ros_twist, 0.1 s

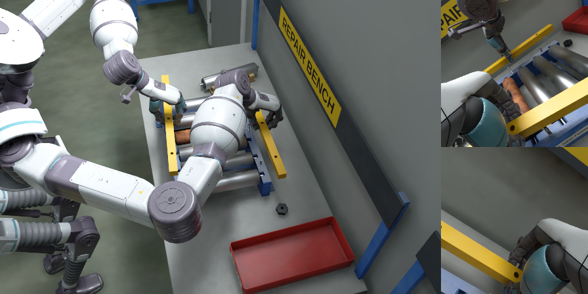R 815 -341 139, 0 0 -100, 95 -31 0, 20, tips 21 36 153, 34 76 154, 9 76 154. L 543 -180 170, 1 0 -100, -93 37 -1, 19, tips 21 -37 153, 34 -76 155, 9 -77 154. Base. Camera 178 -1118 1224, 33 55 -77, 85 -52 -1

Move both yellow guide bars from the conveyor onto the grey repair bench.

right_twist: {linear: {x: 0.110, y: -0.130, z: -0.148}, angular: {x: 0.00, y: 0.03, z: 0.00}}
right_gripper: {position: 0.005}
right_thumb: {thumb_x: 0.000, thumb_y: 0.000, thumb_z: 0.000}
right_index: {index_x: 0.000, index_y: 0.000, index_z: 0.000}
right_middle: {middle_x: 0.000, middle_y: 0.000, middle_z: 0.000}
left_twist: {linear: {x: 0.098, y: 0.201, z: 0.062}, angular: {x: 0.03, y: 0.03, z: -0.31}}
left_gripper: {position: 0.005}
left_thumb: {thumb_x: 0.000, thumb_y: 0.000, thumb_z: 0.000}
left_index: {index_x: 0.000, index_y: 0.000, index_z: 0.000}
left_middle: {middle_x: 0.000, middle_y: 0.000, middle_z: 0.000}
cmd_vel: {linear: {x: 0.000, y: 0.000}, angular: {z: 0.00}}
